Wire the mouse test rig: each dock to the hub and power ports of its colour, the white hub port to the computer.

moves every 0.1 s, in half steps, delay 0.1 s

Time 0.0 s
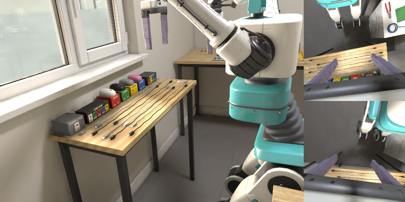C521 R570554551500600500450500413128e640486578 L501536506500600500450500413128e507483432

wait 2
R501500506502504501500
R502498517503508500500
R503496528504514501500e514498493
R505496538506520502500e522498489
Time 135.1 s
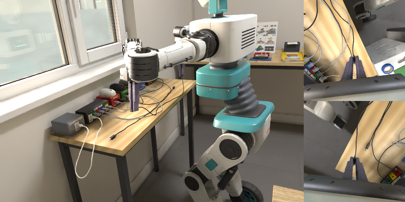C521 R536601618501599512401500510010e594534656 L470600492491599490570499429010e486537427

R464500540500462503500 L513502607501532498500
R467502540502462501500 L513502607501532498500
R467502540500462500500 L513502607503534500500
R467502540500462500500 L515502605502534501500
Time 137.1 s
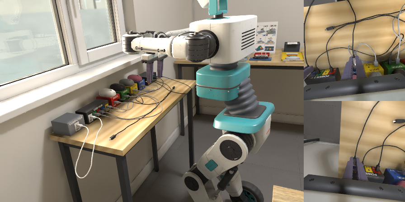C521 R501610654489599506455500411010e583539653 L485603605489599504455499411010e473534529

hold
R500500500500498500500
hold
R500500500500500500500 L498500499
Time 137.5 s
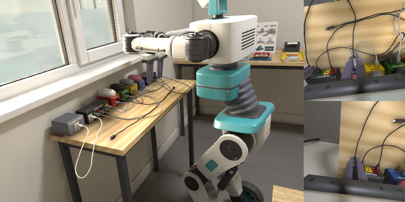C521 R501610654489599506455500411010e583539653 L485603605488599505455499411010e473534529

hold
L498500499
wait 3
R496498502
R491498505
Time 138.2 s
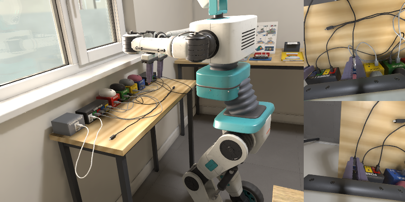C521 R501610654489599506455500411010e583539653 L485603604488599505455499411010e473534529

R488500505
R489500504
R486500507500500503500
R482500509502500504500
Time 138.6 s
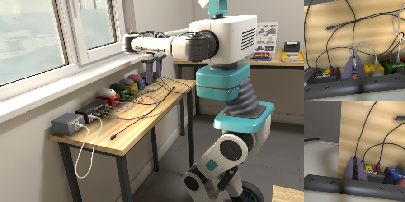C521 R499610654489599506455500411010e581539652 L485603604488599505455499411010e473534529

R485500509
R486500507502500504500
hold
hold
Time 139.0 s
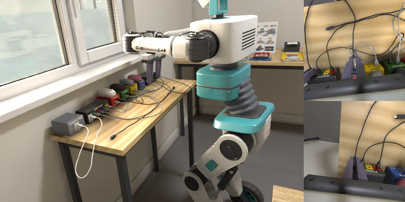C521 R498610655489599505455500410010e580539652 L485602604488599505455499411010e473534529

R480500512503500505500
R470500517504500508500
R464502519505500509500
R465502518505500512500
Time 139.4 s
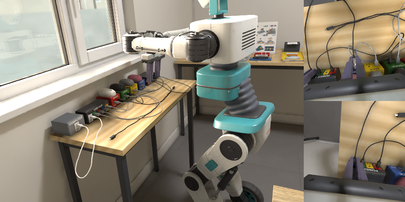C521 R497610655489599505456500410010e579540651 L485602604488599505455499411010e473534529

R464502519
R466502519
R477500512504500508500
R488500508503500505500
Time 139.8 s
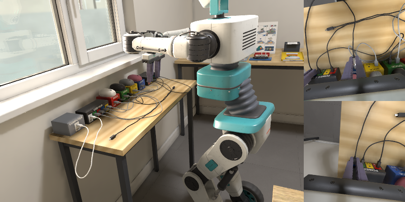C521 R497610655489599505456500410010e578540651 L485602604488599505455499411010e473534529

R495500503502500504500
R500498500500500503500
R501498498
hold
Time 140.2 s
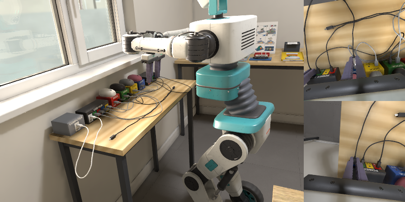C521 R497610655489599505456500410010e579540651 L484603604489599505455499411010e472534529

R501498498500500500500
hold
R501498498500500500510
R501498498500500500508
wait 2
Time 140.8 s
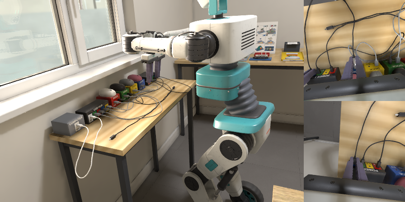C521 R497610655488599506455500410010e580540652 L485603604488599505455499411010e473534529

hold
hold
R503496500 L502502504
R510472498500502500500 L512504530
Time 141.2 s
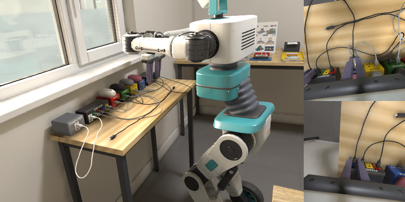C521 R497610655489599505455500410018e580539652 L485603605488599505455499411010e473534529

R521446497500504500500 L520510555
R546442501500508500500 L508528548
R570456509498512499500 L487542528
R581472515498516499500 L473534517503500500500e504514508
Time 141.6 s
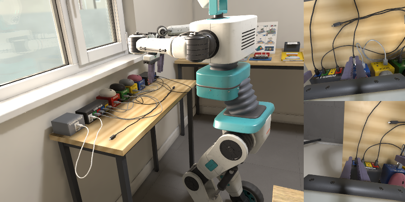C521 R505599655489599506451500413018e585535654 L486607613489599504455499411010e478536536

R580486516498514499500 L473516514
R551496511498508499500 L484504507
R517500504 L495500503
hold
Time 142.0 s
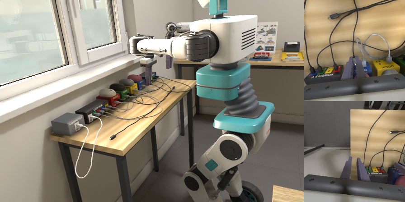C521 R518597658489599507444499417018e600534657 L482610616489599505455500411010e479538538

hold
hold
hold
L496500502
L492498504
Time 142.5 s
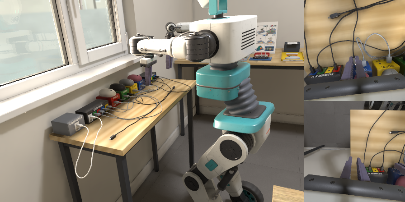C521 R518597658490599506444499417018e600534657 L482610616489599505455500411010e480538538

L491498505
L491500505500498500500
L486502507502498501500
L482500509
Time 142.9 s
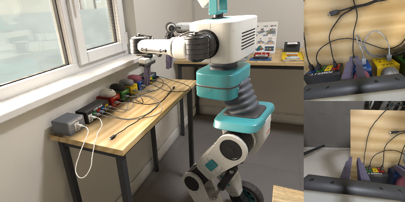C521 R518597658490599506444499417018e600534657 L480610617489599505456500410010e480538538

L484500507502500504500
L486500507502500504500
hold
L488500505
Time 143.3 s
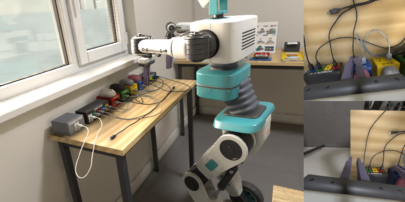C521 R518596658490599506444499417018e600534657 L479610617489599505456499410010e481538539

L486502507
L478502511503500505500
L469502516505500507500
L462502518506500508500
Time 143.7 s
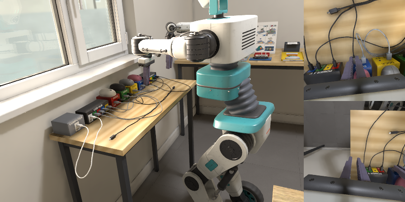C521 R518596658490599506444500417018e600534657 L479610617489599505455499410010e481538540

L462502518505500509500
L462502518
L465502518
L476502511506498505500
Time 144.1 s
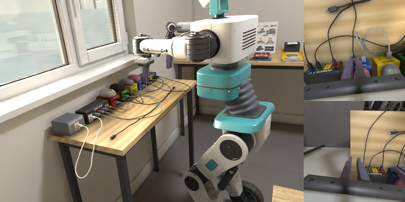C521 R518596658489599507444500417018e600534657 L478610618488599504455498411010e482539541

L488500505506498502500
L496500502503498500500
L501500498
L504500498500500500500
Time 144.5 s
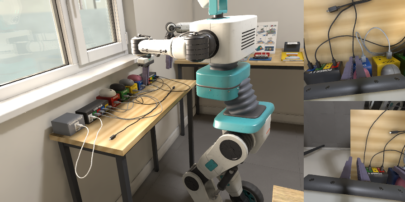C521 R518597658490599506444499417018e600534657 L478610618489599505455499411010e481539540

hold
hold
L504500498500500500510
L504500498498500499508
hold
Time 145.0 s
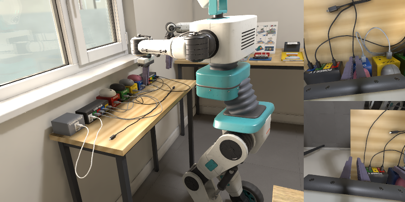C521 R518597658490599506444499417018e600534657 L478610618488599506456500410010e481539539

hold
hold
L500500500
R501500493500506500504 L502482494500498500500e492484491
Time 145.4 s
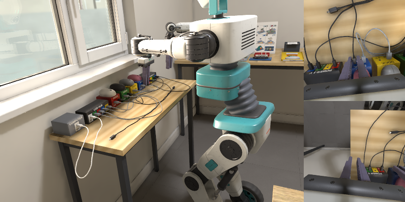C521 R518597658490599506444499417018e600534657 L478610617489599505455499410018e481539539

R501500477500516500500 L510448482500494500500e485462480
R501500467500522500500 L506436455500486500500e470460465
R502500466500524500500 L494454422500476500500
R499498466500526500500 L482474400500470500504
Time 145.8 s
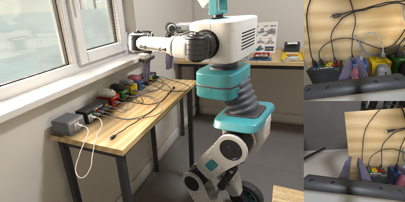C521 R518597654490599507436499423022e599534657 L480601613489599504460500408018e477533535

R501500464501526498500 L478490391498468499500
R502500466500524500500 L476496390498468499500e454492408
R502500466500524500500 L476498390498468499500
R502498466500524500500 L475500389498468499500
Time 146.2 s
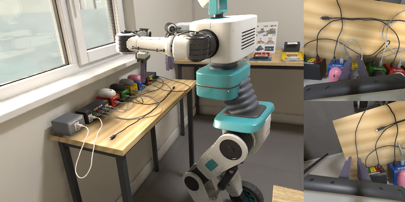C521 R518597647492599510423500436022e597533657 L475598591488599503482500402022e466531516

R501498464500524500500 L475500389498468499500
R502500466500524500500 L475500389498468499500
R502500466500524500500 L476500390498468499500e490496401
R502500466500524500500 L476500390498468499500
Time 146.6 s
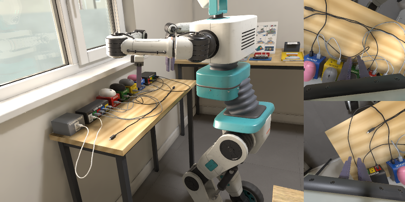C521 R519596639494599511412500452022e594533656 L470597567487599500506501400022e460531494

R502500466498524499500e481492495 L476498390498468499500
R501500464498524499500e481490495 L476500390498468499500
R502500466500524500500 L476500390497468500500
R504500464500524500500 L475500392497468500500
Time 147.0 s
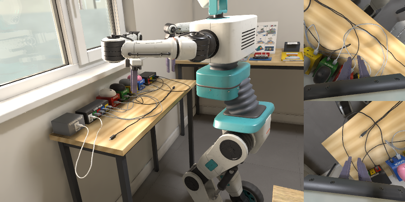C521 R519596632496599512405500469022e590532655 L465597543488599497529501404022e461531470

R502500466500524500500 L477498393498468499500
R501502464500524500500 L477498393498468499500
R501504464500524500500 L477498393498468499500
R502504466500524500500 L476498390497468500500
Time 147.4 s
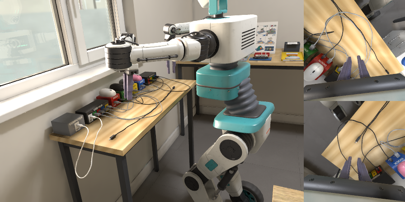C521 R520596624498599513401500487022e586531654 L460597519490599494552500414022e469533448

R502506466500524500500 L476500390497470500500
R502508466500524500500 L477500393500470500500
R502510466500526500500 L477498393500468500500
R503512468499524502500 L477502393497468500500
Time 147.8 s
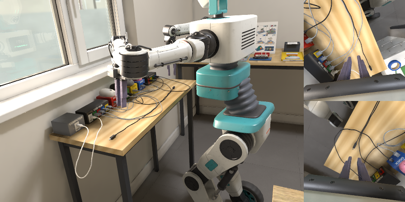C521 R520598616501599513400500505022e581532652 L455596495492599492570500429022e484536429

R501516470499524502500 L477510393497468500500e566516454
R502522473498524499500 L479522403499470502500e562518463
R502524473498524499500 L483538416500472500500
R501518480500518500500 L489536444500480500500
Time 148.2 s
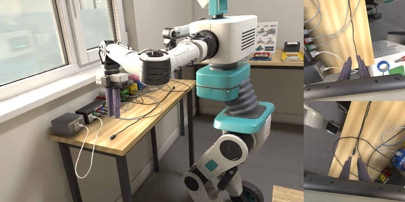C521 R521601610503599512403500524022e576534650 L451599472494599490585500448022e498540418

R502510491500510500500 L496518473
hold
R500500500
hold
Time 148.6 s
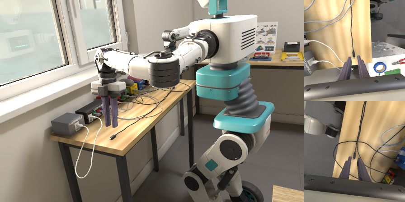C521 R521604607504599512405500532022e574535649 L449603465495599490589500455022e503540416

hold
hold
L500500503
hold
hold
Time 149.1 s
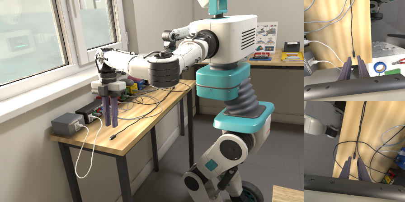C521 R521604607504599512405500532022e574535649 L449603465495599489589500455022e503540416

hold
R502524501500500500495 L500526500499502502497
R502546501 L499550502499506502500
R503550500 L499550502500506500500
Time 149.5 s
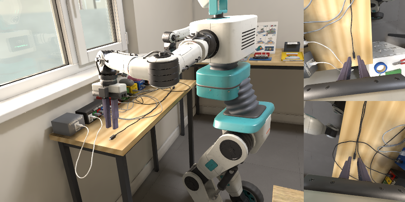C521 R521607607504599512405500532022e574536649 L450607465494599489589500454022e503540416

R500538500 L499540502
R500530500 L500530500
R500522500 L500524500
R500514500
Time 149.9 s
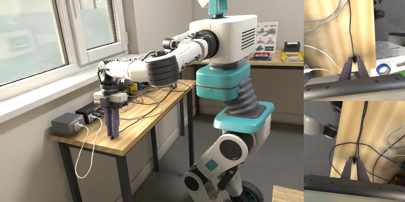C521 R521615607504599512405500532017e574540649 L449615466494599489588500452019e502539416

L500504500
hold
R500502500500500500483 L500500500500502500481
hold
hold
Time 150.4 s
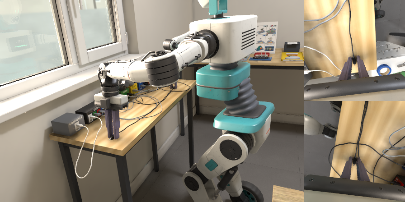C521 R521616607504599512405500532017e574541649 L449617465494599489588500452019e502539416

hold
hold
hold
hold
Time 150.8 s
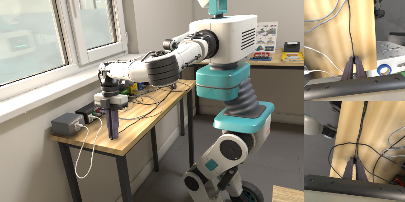C521 R521616607504599512405500532010e574541649 L449616465494599489588500452010e502539416

hold
R501478498500494500500 L500462503500506500500
R500454500500488500500 L501424511500512500500
R497450503500480500500 L510420539498522499500
R498458506498472499500 L515438570498530499500
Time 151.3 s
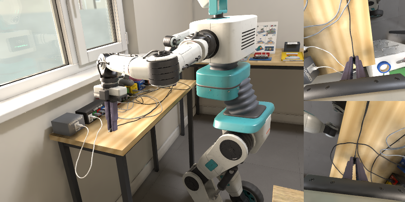C521 R521610607503599512404499526010e575539649 L450606467493599490584501446010e503539416

R493466512498468499500 L519464593498534499500
R489470517500468500500 L523488604500536500500
R485476521500468500500 L526500607500536500500
R481482526500468500500e506486502 L525502608501534498500
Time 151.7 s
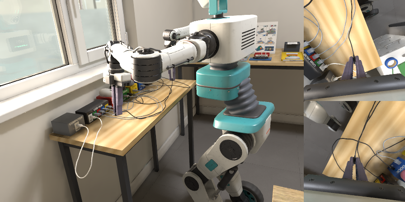C521 R519603610500599512400500503010e577535650 L454600488490599491568500426010e491538423

R479486529500468500500e506488502 L525502608501534498500
R479492532502468501500e512490505 L523504607501534498500
R479496532502468501500e510498503 L523504607501536498500e439488584
R479498532500468500500 L523500607503536500500
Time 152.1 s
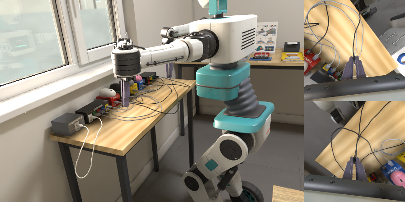C521 R515600616497599512402500478010e578532651 L459600511489599493546499411010e475536439

R479500532500468500500 L525498608502534501500
R479502532502468501500 L525502608501534498500
R477502531502466501500 L525502608501534498500
R479502529500466500500 L525502608503534500500
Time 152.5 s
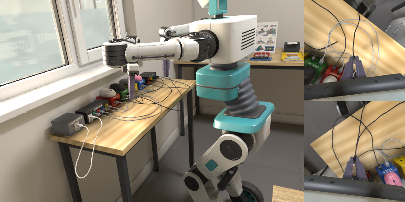C521 R511600622495599511409500458010e580533651 L464600532488599496525499403010e464533460

R480504530500468500500 L525502608502534501500e483492603
R480504530500468500500 L523502607502534501500e492492605
R477506531500468500500 L523502607502536501500e498496597
R479506529500468500500 L525502608503536500500e505500595
